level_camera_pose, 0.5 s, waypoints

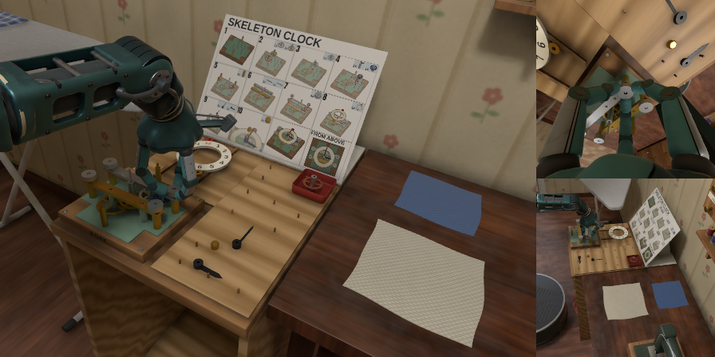R -124 424 546, 0 100 0, -27 0 -96, 19, tips 0 -18 152, 16 9 152, -15 8 152. Base. Camera 1263, 5 58 81, 100 -9 0
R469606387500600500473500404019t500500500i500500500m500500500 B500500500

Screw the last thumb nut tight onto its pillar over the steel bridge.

R469604387501600500491500400026t500496500i502502500m497502500
